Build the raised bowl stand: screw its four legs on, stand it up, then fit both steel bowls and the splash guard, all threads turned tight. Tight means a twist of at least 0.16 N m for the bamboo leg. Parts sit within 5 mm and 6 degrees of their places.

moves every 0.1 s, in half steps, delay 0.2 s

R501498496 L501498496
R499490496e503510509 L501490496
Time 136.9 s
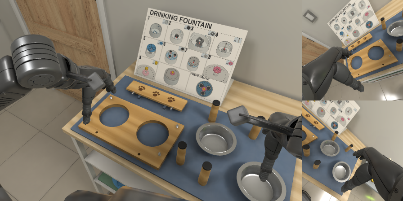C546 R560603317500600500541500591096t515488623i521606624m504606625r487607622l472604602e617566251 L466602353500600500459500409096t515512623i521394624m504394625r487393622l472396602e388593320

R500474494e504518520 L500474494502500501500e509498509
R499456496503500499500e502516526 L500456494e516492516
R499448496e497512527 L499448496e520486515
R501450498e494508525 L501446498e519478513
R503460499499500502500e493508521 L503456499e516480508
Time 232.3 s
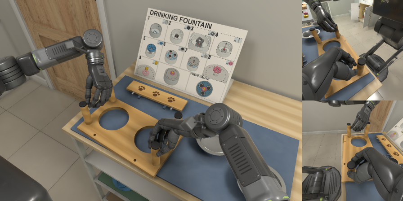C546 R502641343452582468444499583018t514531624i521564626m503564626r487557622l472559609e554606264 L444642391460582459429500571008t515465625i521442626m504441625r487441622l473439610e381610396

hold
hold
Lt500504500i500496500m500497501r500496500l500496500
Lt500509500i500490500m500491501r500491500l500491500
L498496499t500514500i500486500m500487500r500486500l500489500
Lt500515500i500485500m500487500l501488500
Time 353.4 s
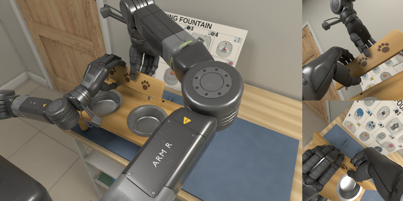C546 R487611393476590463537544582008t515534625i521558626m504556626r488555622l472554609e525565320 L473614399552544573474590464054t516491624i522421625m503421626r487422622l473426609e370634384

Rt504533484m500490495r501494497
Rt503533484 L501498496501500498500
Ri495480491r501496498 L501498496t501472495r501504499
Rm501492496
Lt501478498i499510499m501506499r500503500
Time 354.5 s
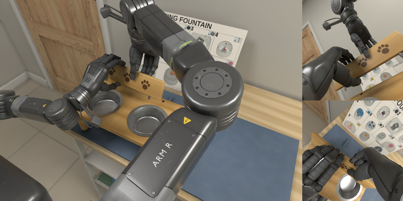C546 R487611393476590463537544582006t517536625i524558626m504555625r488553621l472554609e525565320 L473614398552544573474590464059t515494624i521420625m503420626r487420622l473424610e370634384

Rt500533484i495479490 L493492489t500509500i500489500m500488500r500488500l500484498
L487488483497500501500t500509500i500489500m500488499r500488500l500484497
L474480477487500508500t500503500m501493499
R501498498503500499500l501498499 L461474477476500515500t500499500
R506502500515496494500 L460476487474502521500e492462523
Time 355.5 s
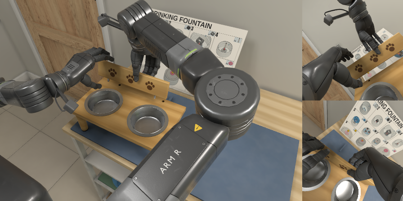C546 R490613394484596479536526590006t515535625i522557625m504555625r488554621l473553609e530566315 L460609395542570557455571446080t515501624i521406625m504406625r487405622l472404607e366626389

R513510500534492488500i502483494 L454496523476508528500e451448507
R513510498531492489500 L455496521477508526500
R507504498519494494500t502533484i501479491l500499500 L454492523477506526500
R503504497 L458500518477506526500
Ri497477489 L475498513484504516500
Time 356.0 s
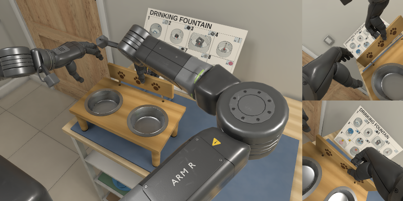C546 R494617395495600506530496595006t516537625i520559626m504556625r488552621l473552609e538566307 L448609401526589538437545437080t515501624i521406625m504406625r487405622l472404607e354613391

Ri491478489l500500499 L491498503
hold
Ri498481491m501493497
hold
hold
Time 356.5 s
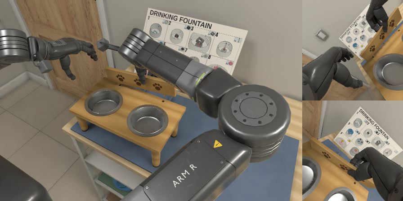C546 R494617395495600506529496595006t514535625i521557625m504555625r488553621l473552608e538567306 L443610403518594529432533435080t515501624i521406625m504406625r487405622l472404607e350609391

Ri504483493
hold
Ri502481492
hold
hold
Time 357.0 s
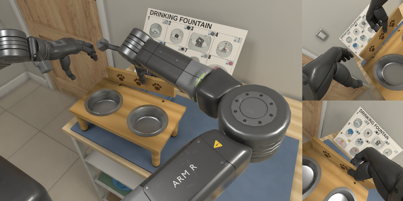C546 R494617395495600506529496595006t515536625i521557625m504556625r488553621l473553608e538567306 L443610403518594529432533435080t515501624i521406625m504406625r487405622l472404607e350609391

R501500498501504504500
R503502497501506509500
R505504497501508511500
R505504497501508511500
hold
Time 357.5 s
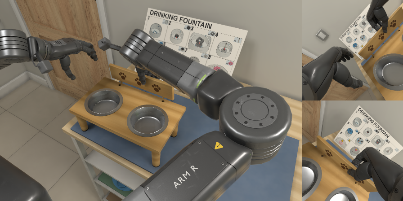C546 R494618395491599507532497595006t515536625i516558625m504555625r488552621l473553608e539568306 L443610403518594529432533435080t515501624i521406625m504406625r487405622l472404607e350609391

Rt501533484r500498499
hold
hold
R501496498502494501500
R499496497504488501500t501533484i504480491
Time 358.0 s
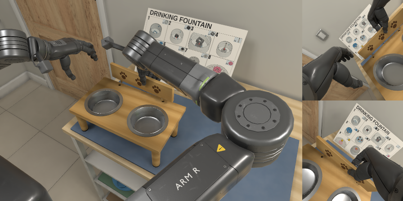C546 R494619395488599507535498594006t515536625i516558625m504555625r488552621l473553608e540569305 L443610403518594529432533435080t515501624i521406625m504406625r487405622l472404607e350609391

R499498496503486503500
R499498497503486503500
R501498498
R501496498502496501500i493484493
hold
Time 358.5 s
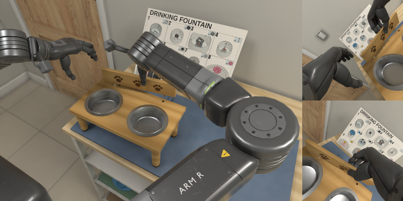C546 R494619395486599508526496597006t515534625i527555625m505555625r487554622l473554609e541571303 L443610402518594529432533435080t515501624i521406625m504406625r487405622l472404607e350609391

hold
R501498498497508501500i499481491
R501498498493514502500
R501498498492518499500
R500498500492518499500
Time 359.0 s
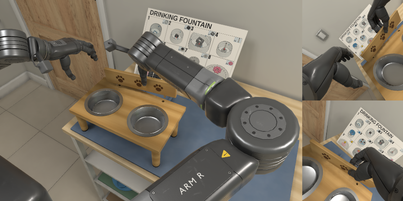C546 R494619395485599507528497596006t513535625i525556625m504556625r487554622l473553609e541571303 L443609402518594529432533435080t515501624i521406625m504406625r487405622l472404607e350609391

R500496500494518500500t505535484
R501496498494516500500
R501498498496510501500
R501498498t506536483i492482491m500494497r501494498l501499500
R501496498500502500500
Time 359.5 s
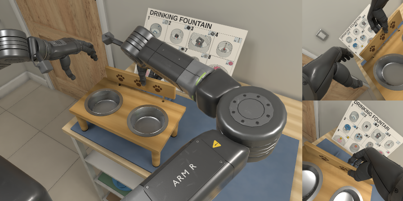C546 R494619396486599503542504590006t513534625i528554624m505555625r487555622l473554609e538569307 L443610403518594529432533435080t515501624i521406625m504406625r487405622l472404607e350609391

hold
Ri497482492l499499500
R499498496
R499498497503496503500
R501496498504496506500t506535483i495480490r501494497l500499500
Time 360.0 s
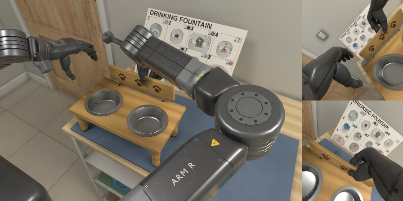C546 R494619396486599502544504590006t514534625i524556625m504555625r488554622l473553609e537569308 L443610403518594529432533435080t515501624i521406625m504406625r487405622l472404607e350609391

R501496498504496506500
hold
Ri499481491r500497498
hold
hold
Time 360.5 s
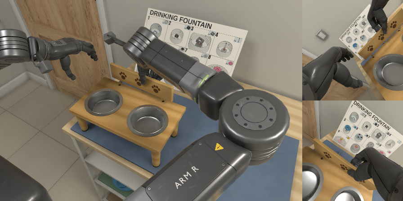C546 R494619396483598504541503591006t515535624i519557625m504555625r488552621l473552609e539570307 L443610403518594529432533435080t515501624i521406625m504406625r487405622l472404607e350609391

R501498496504494501500t503533485i503481492r500499500
R501498496508488503500
R502498494509486503500t502532485i502479491m500493497
R502496494509488503500
R501496496506492502500t501531485i501478491r501497499
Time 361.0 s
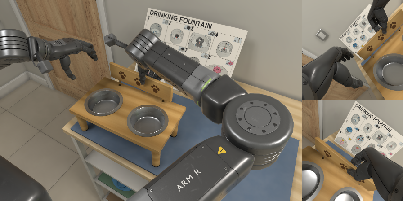C546 R494619396482598506536501593006t517537624i520559625m504556625r487553621l473552609e540571305 L443610403518594529432533435080t515501624i521406625m504406625r487405622l472404607e350609391

hold
hold
hold
R499498496504494499500t500531485
R500498494511488499500
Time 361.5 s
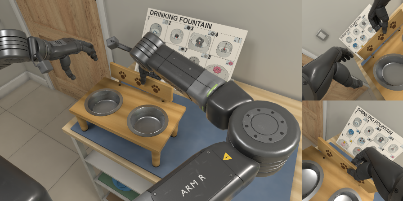C546 R494619396480598509532498595005t517537624i518559626m503556625r488551621l473552609e542573303 L443610403518594529432533435080t515501624i521406625m504406625r487405622l472404607e350609391

R503498492513486500500e513506481
R503496492513486500500t499530486i502477490
hold
hold
Rt498530486
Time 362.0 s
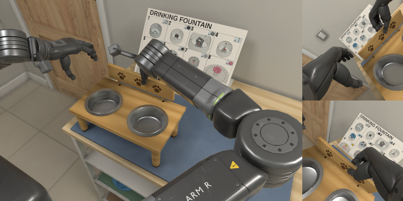C546 R494619395480597515522490597005t517537624i517559626m503556625r488551621l473552609e545574299 L443610402518594529432533435080t515501624i521406625m504406625r487405622l472404607e350609391

hold
hold
R499502497500498500500
R499506497
R499508497t497530486
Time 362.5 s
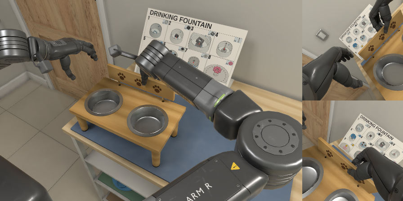C546 R494619395480597515522489597005t516537624i516559626m503556625r488551621l473552609e545574299 L443610403518594529432533435080t515501624i521406625m504406625r487405622l472404607e350609391

R501506498
R501510498
R501512498
Rt497530485i503477489r500497499
R499508496498500499500
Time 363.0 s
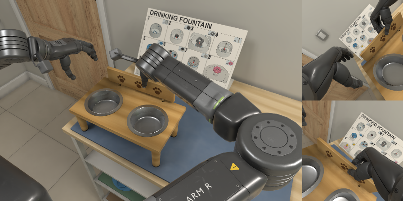C546 R494621395480597515521489597005t515537624i516559625m503556625r488552621l473552609e545576299 L443609402518594529432533435080t515501624i521406625m504406625r487405622l472404607e350609391

hold
Rt495532485i497480491m501495498
R499504497
R499494497i494483493r500497498 L501498498
R499480497t498535484i492488495r501493497l502499499
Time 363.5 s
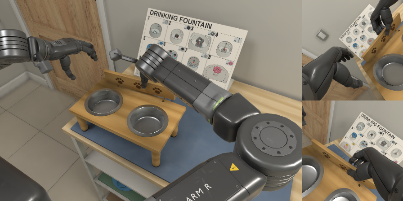C546 R494622395480597515521490597006t516534625i527556625m504554625r488552621l473552609e545576299 L443610402518594529432533435080t515501624i521406625m504406625r487405622l472404607e350609391

R499478497
Rt501534484i497483492
R501496498t502533485l499500500
hold
hold
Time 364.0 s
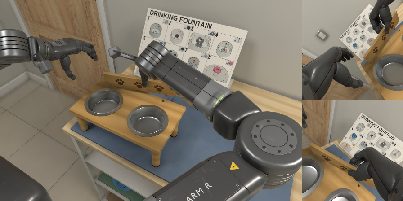C546 R494620395480597514521490597007t512534625i524556625m504556625r487554622l474553609e545575299 L443610402518594529432533435080t515501624i521406625m504406625r487405622l472404607e350609391

Rt503534485i495484493r501492496l500499500
R501496498499504502500
R501494498495510503500t504534485i495483492
R500494500492514504500
R500494500492516506500
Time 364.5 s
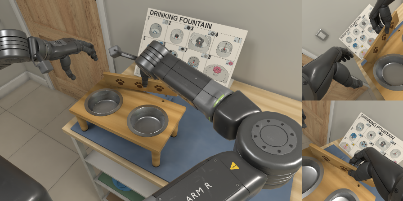C546 R494620395480597514523491597007t512534625i523556625m504556625r487554621l473553609e545575299 L443610403518594529432533435080t515501624i521406625m504406625r487405622l472404607e350609391

R500494500492518506500
R500494500490518505500t505533485i499481491l500499500
R500494500490518505500
R499494502492518506500
R500494500494514504500e490490511
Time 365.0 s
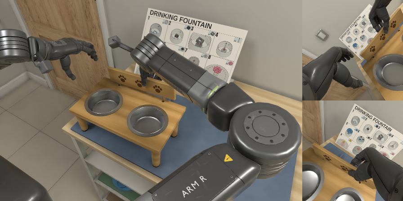C546 R494619395477597509537500593006t512535625i516556625m504556625r487552621l473552609e542573303 L443610403518594529432533435080t515501624i521406625m504406625r487405622l472404607e350609391

R501496498
hold
hold
hold
R501496498504494501500
R501496498507488504500
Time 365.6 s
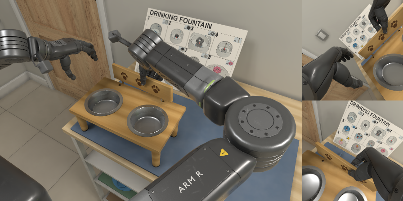C546 R494619396475597507544505590006t513535625i516557625m504555625r487551620l473552609e541572304 L443610403518594529432533435080t515501624i521406625m504406625r487405622l472404607e350609391

R501498496509486505500
R501498496509486505500i503480491r501496498
R501496496509486505500
R499496496507486504500i499481492
R499498496506490502500i492488495l501499499
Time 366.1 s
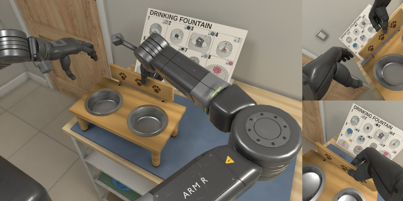C546 R494619396472595510536501593006t514535625i520557625m504555625r487552620l473552609e543574302 L443610403518594529432533435080t515501624i521406625m504406625r487405622l472404607e350609391

Rt503535484i494486494m500496498
R501496498t504533485i501480491m500495498l499500500
hold
hold
hold
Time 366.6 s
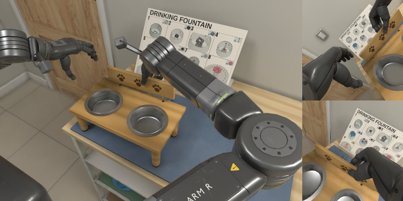C546 R494619396469594512529498596007t514535625i520558626m504555625r487552621l474551608e545576300 L443610403518594529432533435080t515501624i521406625m504406625r487405622l472404607e350609391

R501498496503508503500
R502498494505514504500
R502498494503510503500
R501498496501504503500
hold
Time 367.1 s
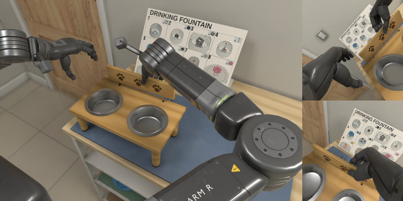C546 R494619396469594515534497594006t514535625i522557626m504555626r487553621l473552609e545577299 L443610403518594529432533435080t515501624i521406625m504406625r487405622l472404607e350609391

hold
R499496497 L523496506486498497500t500497500i500503500m500503500r500503500l500502501
L546494515473496493500t500492500i500508500m500508500r500508500l500507503
L559492520467496491500t500498500i500501500m500501500r500506500
L559492520465496491500t500490500i500505500m500503500r500506500l500506501
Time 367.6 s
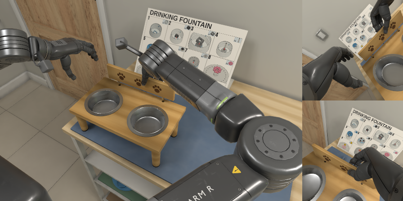C546 R494619395468593516536496593006t514535625i522557626m504555626r487553621l473552609e545577299 L445610403518595526432531433079t515501624i521407625m504406625r487406622l472405607e352609391

Rt504532485i497481491r501494497 L558492517465496491500t500499500i500502500m500502500r500502500l500502500
R499496497 L555494518465496491500t500496500i500505500m500505500r500504500l500502500
L551496517467496491500t499497500i500504500m500505500
Rt503531486i504478490 L548502514470494490500t500490500i500505500m500502500
L542522506479496493500t501477497i500512499m500505499l500501500
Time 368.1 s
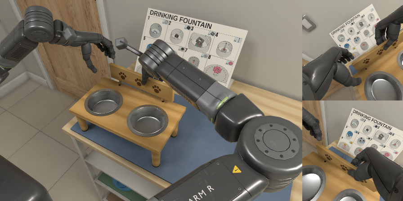C546 R494619395468593516536497593006t515536624i516558625m503555625r488551620l473552609e545577299 L460608407525597496437514424065t515493625i521414625m504413625r487414622l472413609e367610395

L537544497489498496500t500499500i500503500m500504500r500503500l500503500
L526550492t499500500i500505500m500505500r500505500l500504500
L515542492t499500501i500504501m500504501r500505500l500504500
L506524494t500497500i500505500m500505500r500505500l500504500
Rt500531486r501497498 Lt500497500i500505500m500505500r500505500l500504500
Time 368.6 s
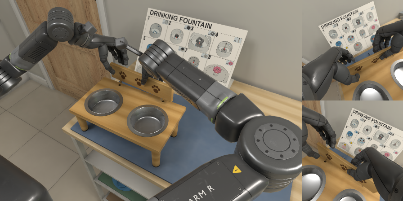C546 R494619396468593516536497593006t516536624i519558625m504555625r488550620l473552609e545577299 L471616408530593480439503421046t515482624i521422625m504419625r487419622l472417609e375615394

Lt500497500i500506500m500505500r500505500l500504500
Lt500497500m500505500r500505500l500504500
Lt500496500i500506500m500505500r500505500l500504500
Lt500496500i500506500m500505500r500505500l500504500
Lt500496500i500506500m500505500r500505500l500505500
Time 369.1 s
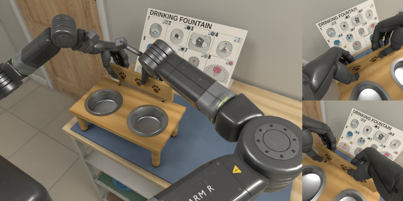C546 R494618395468593516536497593006t516536625i519558625m504555625r488551620l473552609e545577299 L472619408530593481439503421033t515477624i521431626m504427625r487427622l472423609e375617393

Lt500496500m500505500r500505500l500505500
Rt500531486i501479490r500497498 Lt500495500i500500499m500505500r500505500l500505500
Lt500495500m500505500r500505500l500505500
Lt500496500m500505500r500505500l500505500
Lt500495500m500505500r500505500l500506500
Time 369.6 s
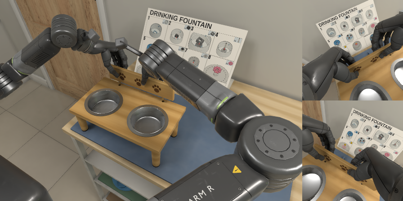C546 R494619395468593516536497593006t515536625i518557625m504555626r488552620l473552609e545577299 L472619408530593481439503421020t515471625i521437626m504435625r487435622l472430609e375617393

Ri503478490r501497499 Lt500495500i500499500m500505500r500505500l500506500
Lt500495500m499500500r500505500l500506500
Lt500495500r500506500l500506500
Lt501490496i500504499m500504498r500501500l501502500
Lt502478491i499511497m501508497r500501499
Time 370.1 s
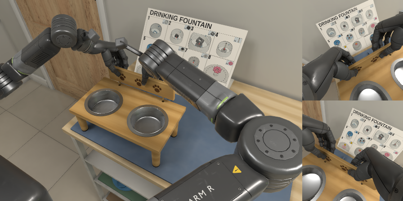C546 R494619395468593516536497593006t514536625i518557625m503556626r488553620l473552609e545577299 L472619408530593481439503421012t515465625i521435625m504441626r487443622l472439609e375617393

Lt504469484i499516495m501511496r500500499
Lr501505498
Li500514495m500511495r501507497l500501500
Lm500512495
hold
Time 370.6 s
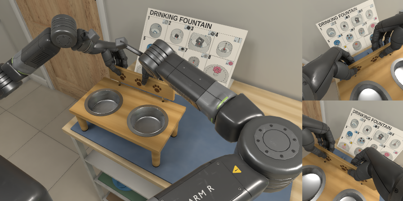C546 R494619396468593516536497593006t515536625i519557625m504556626r488553620l473552609e545577299 L472619408530593481439504421006t516461623i521439624m504441626r487443622l473442609e375617393

Rt500530487i501479490m501494497 Lm501511495r501505498
hold
R497500497504498499500 L499500497504498499500
R497508495509496499500 L498504493509496499500
R496510494511496499500e508508488 L496506492511496499500
Ri499480491 Le493498502
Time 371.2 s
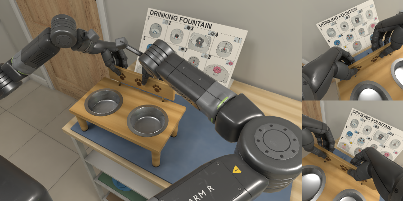C546 R494619396468593516536496593006t515535625i520557625m504556626r488553620l473552609e546577298 L472619408531594482439505421006t516461624i521439624m504442625r487444622l473443609e375617393

hold
Ri501479490
Ri503477490
hold
Ri500480491
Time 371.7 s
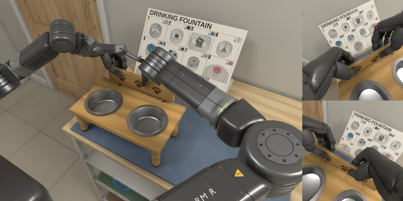C546 R494620395468593520534491594006t514536625i517557625m504556626r488553620l473552609e546578297 L471620407531594487441509420006t516461624i522439624m504442625r488443622l473443609e373617393

R499500496t500531486i498482492 L501500496
R497504495i496484493m500494497 L501504496
R497508497 L501508496
R497510497i496482492 L501510498t502471486
R499506497 L499506497
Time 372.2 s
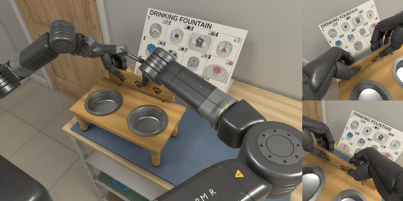C546 R494621395468593520534491593007t515535625i524558626m504555625r488553620l473552609e547578297 L471621407531594487441508420006t516462624i522440624m504442625r488444621l473443609e373617393

Ri497480491 L499502497
hold
Ri499479490
Ri503477489
hold
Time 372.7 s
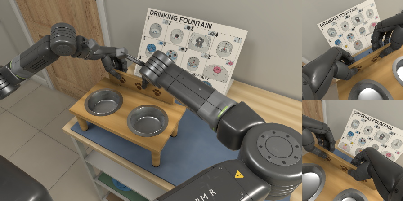C546 R494623395468593520534491594006t514536625i517558625m504556625r488553620l473552609e547579297 L471622407531594487441509420006t516462624i522439624m504442625r488444621l473443609e373618393

Ri501479490
hold
L498498499
Ri503478489
hold
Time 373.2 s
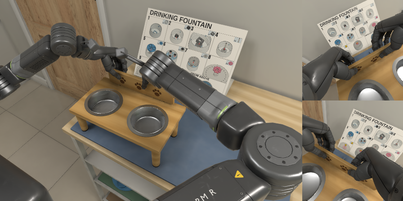C546 R494623395468593520534491594006t514536625i516557625m504556625r488553620l473552609e547579297 L471622407531594487441509420006t516462624i522439624m504442625r488444621l473443609e373618393

hold
R499506497i499481491 L499506497
R499512497 L501514498
R499512497i501480491
Ri503478490 L498504499
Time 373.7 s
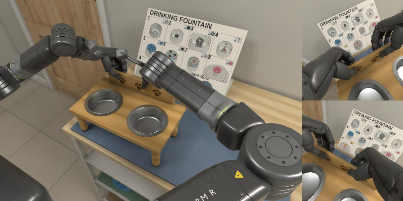C546 R494624395468593520534491594006t514535625i516557625m504556625r488553620l473552609e547579297 L471624407531594487441509420006t516461624i522439624m504442625r488444621l473443609e372619393

hold
Ri502479490 L498502499
Rt499524491i498486494m500496498r500498499 Lt501478490i499510496m501509496r500503499
R496498499t499508497i499495498m500499499r500499500 Lt500492498i500504499m500503499r500501500
Rt500499500i500501500m500501500r500501500 L498500499t500501500i500499500m500499500r500499500l500499500
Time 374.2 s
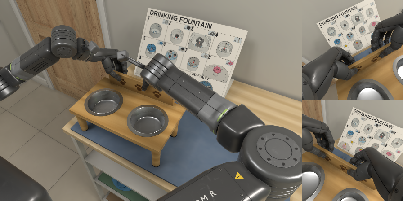C546 R495625395468593520534491594006t516535625i521557625m504555625r488553620l473552609e547580297 L471624407531594487441509420006t516462624i522439624m504442625r488444621l473443609e372619392

R496496499t499499500i499501500m500501500r500501500l500502500 Lt500501500i500499500r500499500l500498500
Rt499499500i499501500m500502500r500502500l500503500 L499498497t500501500i500498500m500498500r500498500l500497500
Rt499498500i500502500m500503500r500503500l500503500 Lt500501500i500498500m500498500r500497500l500497500
R499494497t500494500i500505500m500506500r500507500l500506500 L501494498t499507500i500494501m500494500r500492500l500493500
R501492498t500490499i500512499m500511500r500512501l500515500 L501492498t499514500i500488501m500489500r501491500l499486500
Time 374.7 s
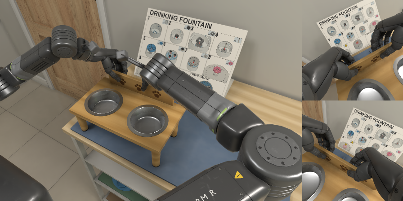C546 R494624395468593520534491594011t515533625i521560626m504558625r488555620l473554609e547580297 L471624407531594487441508420011t516464624i522437624m504440625r487442622l473440609e372619392

R501490498t500487499i500515500m500513500r500517501l499519501 L499490497t499517500i500484501m500487500r500488500l500487500
R501484498t500489499i500512500m500513500r500514501l500516501 L499484497i500489500m500490500r500490500l500489500
R499472497t500493500i500505500r500510500l500511500 L499474497i499496500m500494500r500491500l500493500
R501446496 L499450497i499502500r500495500
R503422492t500499500r500502500e496460494 L494426498
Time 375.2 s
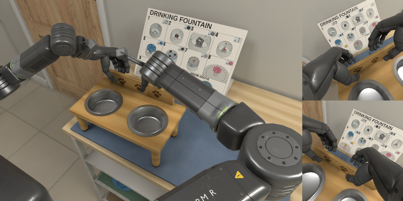C546 R494622395468593520534491594042t515519624i521576625m503574625r488574621l472575610e547580297 L471622407531594487441508420044t515482624i522421626m504425625r488427622l472424610e372619393

R513410475499498496500e501452479 L477412499501500503500i500502500
R525414456496496492500e506454462 L456414500503504505500e503470509
R539432433492492485500 L435430499506510513500e471452511
R548450419488490479500 L422450499511514518500
R553460410487490477500 L409458501512516521500
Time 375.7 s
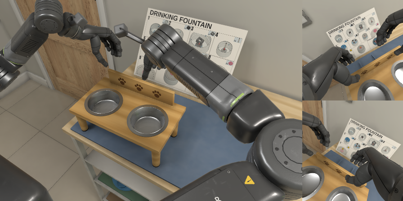C546 R498603389471594518532492594044t515517624i521576625m503576625r488577621l472579609e547570292 L465603407529595488439508421045t515483624i521423626m504423625r488423622l472421610e375610396

R554464408487490477500 L403464499512516521500
R556468409489492477500 L401466501512516521500
R555470411488492479500e509490427 L403468501510516520500e432464488
R552472414488492479500 L409470501509514518500e427460484
R547474423489492482500 L420472501509512516500e438466484
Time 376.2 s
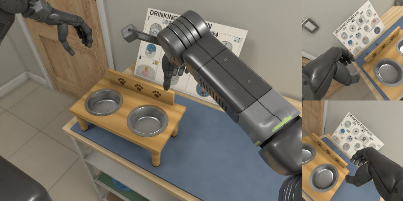C546 R513594366490599507523496597044t515517624i521576625m503576625r488577621l472579609e552565274 L440594408510599496428504431045t515483624i521424626m504423625r488423622l472421610e360599396

R528484453493494489500 L450482498505508510500
R510492482
L499500502499500502500
hold
hold
